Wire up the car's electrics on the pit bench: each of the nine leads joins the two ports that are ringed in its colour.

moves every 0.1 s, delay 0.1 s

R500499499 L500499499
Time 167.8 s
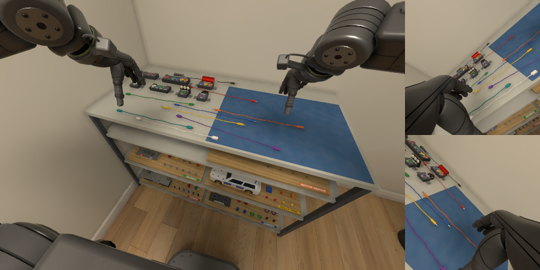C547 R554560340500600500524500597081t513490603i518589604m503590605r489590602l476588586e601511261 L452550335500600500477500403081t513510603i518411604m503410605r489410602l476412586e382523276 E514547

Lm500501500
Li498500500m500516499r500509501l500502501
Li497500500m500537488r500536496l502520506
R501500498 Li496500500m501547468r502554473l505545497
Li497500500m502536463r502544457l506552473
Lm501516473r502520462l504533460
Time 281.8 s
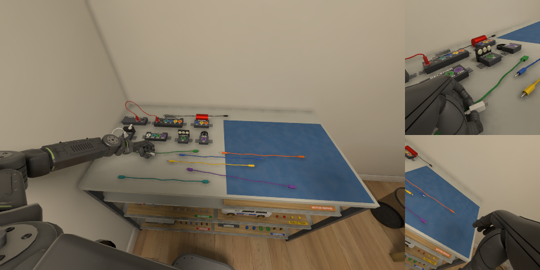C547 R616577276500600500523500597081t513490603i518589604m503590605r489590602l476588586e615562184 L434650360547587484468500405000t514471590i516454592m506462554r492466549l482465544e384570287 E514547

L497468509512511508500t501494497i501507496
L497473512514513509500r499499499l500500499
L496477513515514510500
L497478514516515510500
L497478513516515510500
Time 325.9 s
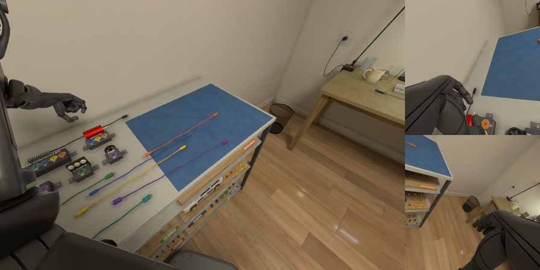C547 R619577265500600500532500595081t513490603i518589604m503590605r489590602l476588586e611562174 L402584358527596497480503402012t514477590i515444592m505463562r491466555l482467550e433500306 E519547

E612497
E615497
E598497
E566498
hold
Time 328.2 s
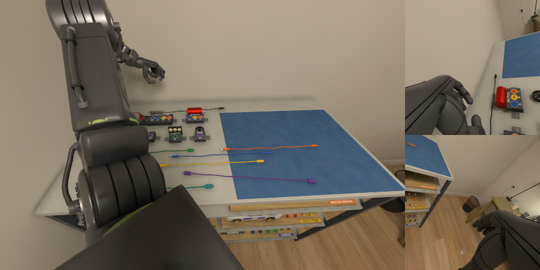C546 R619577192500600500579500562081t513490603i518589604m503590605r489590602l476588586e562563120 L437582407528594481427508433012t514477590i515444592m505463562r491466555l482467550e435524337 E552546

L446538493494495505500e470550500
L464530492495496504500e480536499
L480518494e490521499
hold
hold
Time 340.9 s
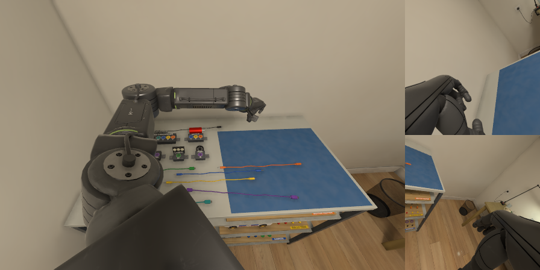C546 R618577192500600500579500562081t513490603i518589604m503590605r489590602l476588586e561562120 L553602377523596518425530441020t513483590i514438592m505463562r491466555l482467550e450564348 E552546

hold
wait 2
R499494499e501495500 L499494500e500494500
R499486499e501487500 L499486500e501485500
R499477500e501479501 L499477500e500478500
R499474500e501474500 L499473499e500473500
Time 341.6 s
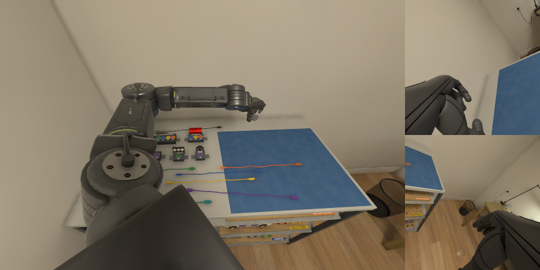C546 R618577191500600500579500562081t513490603i518589604m503590605r489590602l476588586e561561120 L553601377523596518425529441020t513483590i514438592m505463562r491466555l482467550e450562348 E552546

R499476499e500475500 L499476499e500476500
R499484499e500483500 L499484499e501484500
hold
hold
L499499500
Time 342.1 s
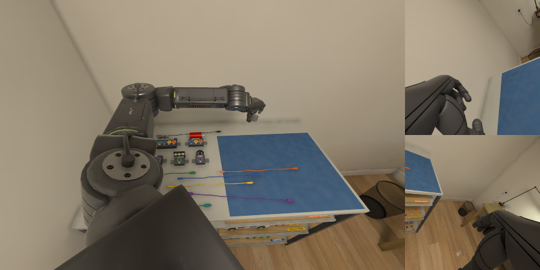C546 R618577191500600500579500562081t513490603i518589604m503590605r489590602l476588586e561563120 L553602377523596518425529441020t513483590i514438592m505463562r491466555l482467550e450564348 E552546

hold
hold
B500500501
B501499507
B502497518
B503495531
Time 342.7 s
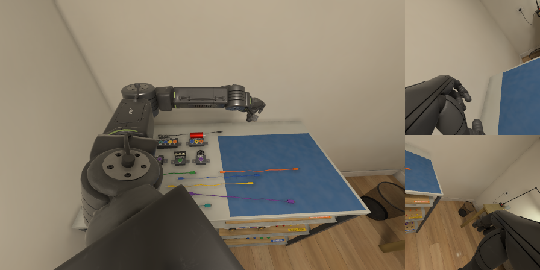C546 R619577192500600500579500562081t513490603i518589604m503590605r489590602l476588586e561563120 L553602377523596518425529441020t513483590i514438592m505463562r491466555l482467550e450564348 E552546

B504494542
B506492551
B507491560
B508490567
B508489573
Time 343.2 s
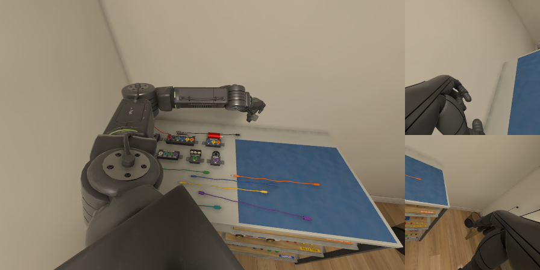C546 R619577192500600500579500562081t513490603i518589604m503590605r489590602l476588586e561563120 L553602377523596518425529441020t513483590i514438592m505463562r491466555l482467550e450564348 E552546

B509488577
B509488580
B510488580
B509489579
B509489576
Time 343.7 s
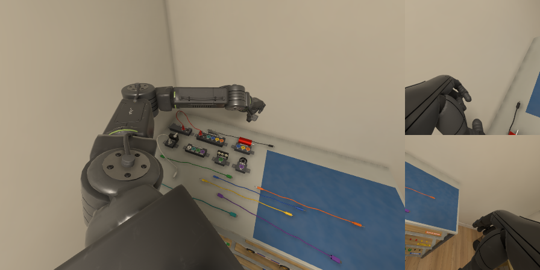C546 R618577192500600500579500562081t513490603i518589604m503590605r489590602l476588586e561563120 L553602377523596518425529441020t513483590i514438592m505463562r491466555l482467550e450564348 E552546

B508490571
B507490564
B506491556
B505493547
B504495537
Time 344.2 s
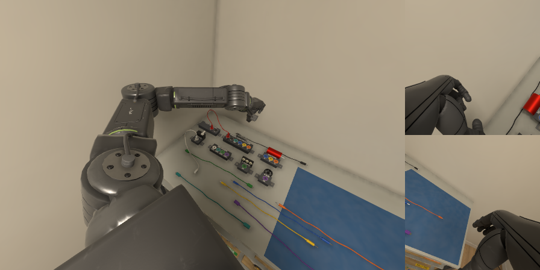C546 R618577191500600500579500562081t513490603i518589604m503590605r489590602l476588586e559563119 L553602377523596518425529441020t513483590i514438592m505463562r491466555l482467550e451564349 E552546

B503496525
B502498513
hold
hold
hold
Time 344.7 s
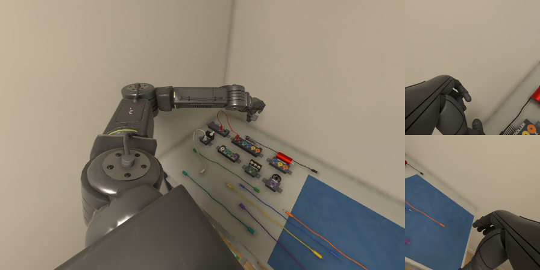C546 R618577191500600500579500562081t513490603i518589604m503590605r489590602l476588586e561563120 L553602377523596518425529441020t513483590i514438592m505463562r491466555l482467550e449564348 E552546

hold
hold
hold
E491500
E468500
E435500
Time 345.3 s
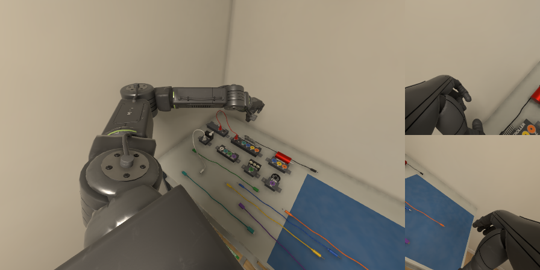C546 R620577196500600500576500565081t513490603i518589604m503590605r489590602l476588586e565563123 L547602379522596519427529438020t513483590i514438592m505463562r491466555l482467550e445564346 E550546

E404500
E385500
E385500
E403500
E437500
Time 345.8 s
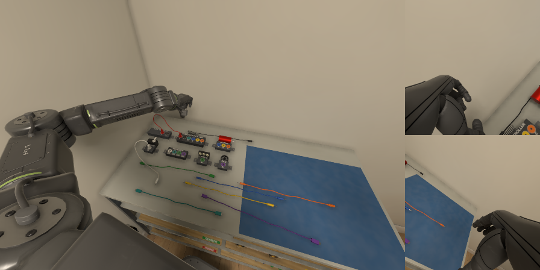C546 R620577264500600500532500595081t513490603i518589604m503590605r489590602l476588586e610563173 L463602384509596528469529410020t513483590i514438592m505463562r491466555l482467550e393564303 E519546

hold
hold
hold
hold
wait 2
L492507500499506505500
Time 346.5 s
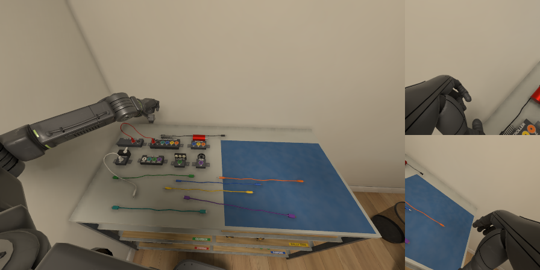C546 R615577278500600500521500598081t513490603i518589604m503590605r489590602l476588586e616563186 L446602379506596529479529407020t513483590i514438592m505463562r491466555l482467550e385564291 E513546

L483514501498511509500
L477520502497516513500
L475521502497517514500
L475522502497518515500
L475522502497518515500
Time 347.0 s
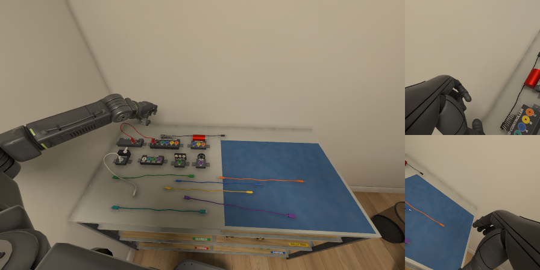C546 R615577278500600500521500598081t513490603i518589604m503590605r489590602l476588586e616563186 L438610380495597525456520412020t513483590i514438592m505463562r491466555l482467550e384563290 E513546

L475522502497518515500
L475522502497518515500
L474522502497517515500
L475523502497517515500
L475523502497518516500
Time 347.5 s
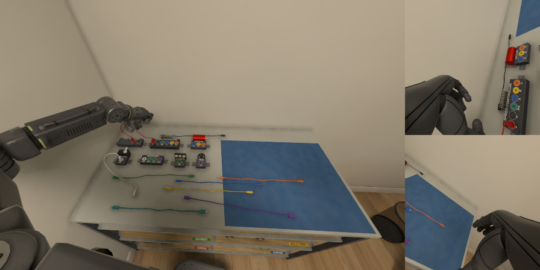C546 R615577278500600500521500598081t513490603i518589604m503590605r489590602l476588586e616563186 L428618381482596523434506425020t513483590i514438592m505463562r491466555l482467550e385563290 E513546

L476523501496518516500
L477522498496518516500
L478521494496517514500
L482520486493516508500
L485518477488513501500
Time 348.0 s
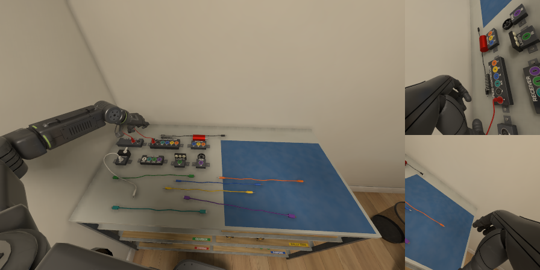C546 R615577278500600500521500598081t513490603i518589604m503590605r489590602l476588586e616563186 L417629380467591524417484446020t513483590i514438592m505463562r491466555l482467550e386565292 E513546

L490515468484511495500
L493514461482509492500
L495513457481509490500
L495514455481509490500
L496514455480509489500
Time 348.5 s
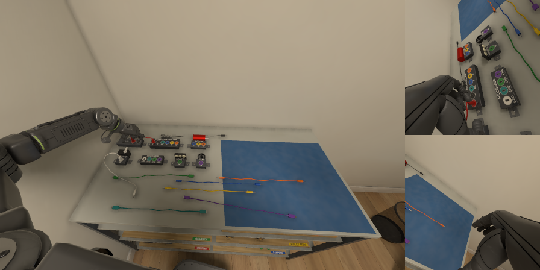C546 R615577278500600500521500598081t513490603i518589604m503590605r489590602l476588586e616563186 L414636364479598505408482464020t513483590i514438592m505463562r491466555l482467550e384566288 E513546

L496514455480508490500e497501495
L497514455480508490500
L496514455480508490500
L496515454480508490500
L496515454479508490500
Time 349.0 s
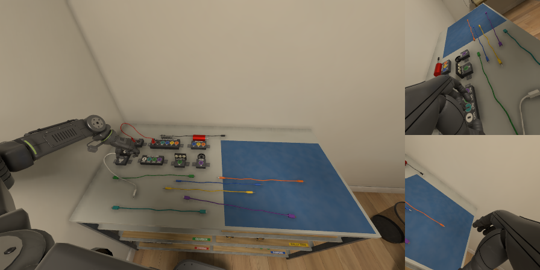C546 R615577278500600500521500598081t513490603i518589604m503590605r489590602l476588586e616563186 L413642346492598481403488478020t513483590i514438592m505463562r491466555l482467550e382567286 E513546

L497515454480508490500
L497516456480509490500
L498522460483508491500
L498529466486506493500
L498534476491504496500
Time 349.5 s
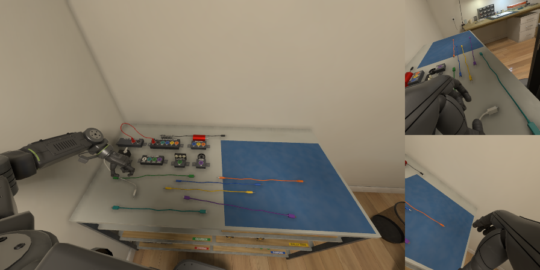C546 R615577278500600500521500598081t513490603i518589604m503590605r489590602l476588586e616563186 L412649328501590456400498492020t513483590i514438592m505463562r491466555l482467550e384573286 E513546

L499534485495502498500
L500524493
L500513497
Le502499503
hold
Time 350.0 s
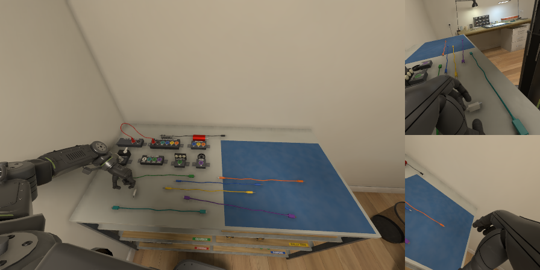C546 R615577278500600500521500598081t513490603i518589604m503590605r489590602l476588586e616563186 L412660323503586450400500495020t513483590i514438592m505463562r491466555l482467550e388579288 E513546

hold
hold
hold
L510507500500502500500t501495500i501505500
L519515500500503500500
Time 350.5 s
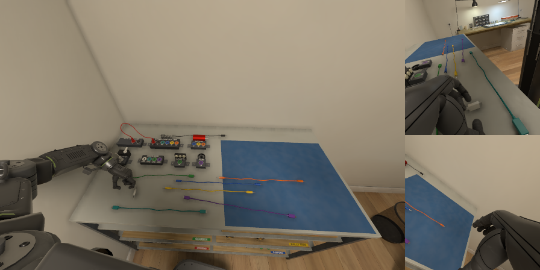C546 R615577278500600500521500598081t513490603i518589604m503590605r489590602l476588586e616563186 L413661323502587450400500496017t514481590i514440592m505463562r491466555l482467550e388579288 E513546

L524521500500504500500i501505500
L522522501500504500500
L515521500t500499500i500501500
L508518499t500501500i500503499l500500499
L502511499t500501500i499500500
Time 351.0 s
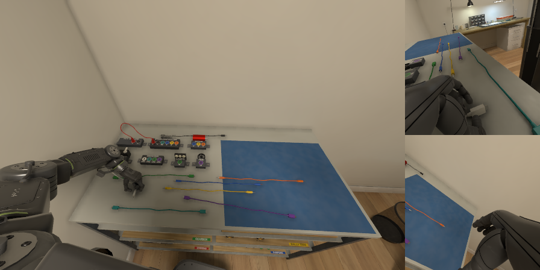C546 R615577278500600500521500598081t513490603i518589604m503590605r489590602l476588586e616563186 L420670323500586449400500500012t514479590i515445591m505463562r491466555l482467550e394585292 E513546

L500505499t500499500
Li500499500
hold
hold
Lt500495500i500504500
hold
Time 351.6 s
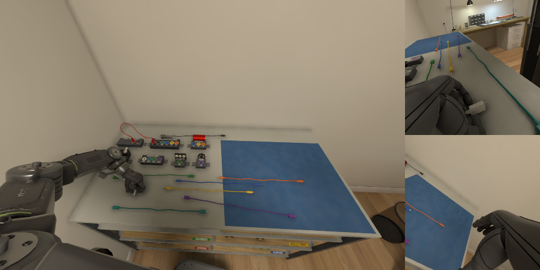C546 R615577278500600500521500598081t513490603i518589604m503590605r489590602l476588586e616563186 L420670323500586450400500500009t515476590i515446591m505463562r491466555l482467550e395586292 E513546

Li501504500
Li501504500
Li500504501
Lt499499501i500504501
Lt499498500i500505500
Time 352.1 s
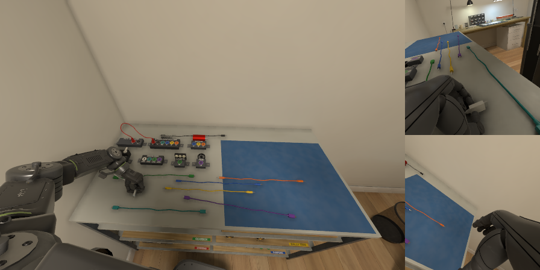C546 R615577278500600500521500598081t513490603i518589604m503590605r489590602l476588586e616563186 L420670323500586450400500500003t515472590i515451592m505463562r491466555l482467550e395586292 E513546

Lt500497500i501505500
Lt500496500i501505500
Lt500499499i500501499
Lt500496498i500503497m500500498r500500498l500500498
Lm500500497l501500498
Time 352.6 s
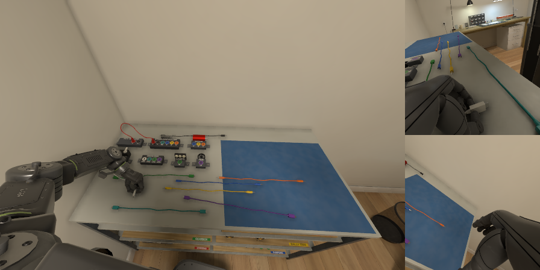C546 R615577278500600500521500598081t513490603i518589604m503590605r489590602l476588586e616563186 L420670323500586450400500500000t515471590i516454592m505463562r491466555l482467549e395586292 E513546

Li501503499r500500498
Lt500498500i500502500m500500497r500500498l501500498
Lr500500498
Lt500497499i500503499m500500498
Lr500499498l500499499
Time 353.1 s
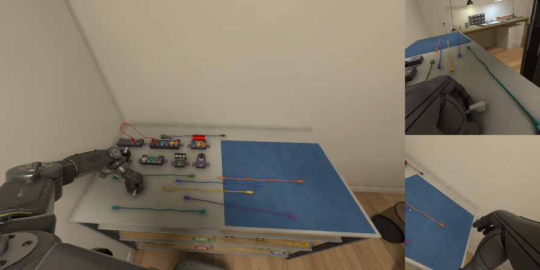C546 R615577278500600500521500598081t513490603i518589604m503590605r489590602l476588586e616563186 L420670323500586450400500500000t515471590i516454592m505463558r491466552l482467547e395586292 E513546

Lt500496498i501504498m500500498
L500498499t500494497i501506497l500499499
L500486499t501490495i502509495r500499499
L500472501501501500500m500500498r500499498l500499498
L501460509506502498500t501493497i501506497m500500498
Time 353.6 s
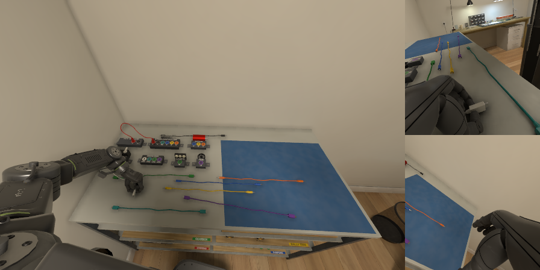C546 R615577278500600500521500598081t513490603i518589604m503590605r489590602l476588586e616563186 L420665323500587450400500501000t515471590i516455592m506463555r492465549l482465544e393584291 E513546

L503455518511504495500m500500498r500499498
L506454528516505492500t501492496i501507496m500499498r500499498l500500499
L507456533518506491500t501490495i502508495
L507458536520506490500t501492496i501507496
L507461537520506490500t501493497i501506497
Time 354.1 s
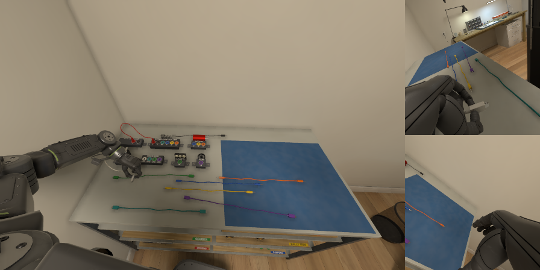C546 R615577278500600500521500598081t513490603i518589604m503590605r489590602l476588586e616563186 L423649335506595470401509509000t514471590i517455592m506462553r492464547l482465543e387575290 E513546

L505466535521505491500t501492497i500507496
L504473531521504493500t501493497i501506497e498490502
L502484526522502496500i501507496
L499493522523499498500
L497501519524497500500
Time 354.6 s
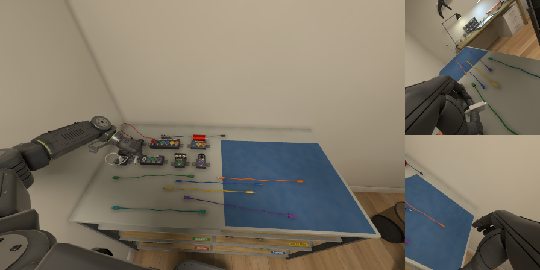C546 R615577278500600500521500598081t513490603i518589604m503590605r489590602l476588586e616563186 L425639350514599500402514517000t514471591i516454592m506462553r492464547l482465543e386571289 E513546

L496505517524496500500
L496507516524496501500t502491495i502508495
L496507516524496501500t502490495i502509495
L496508516524496501500t501491495i501508495
L495508517524496500500t501490495i500509494
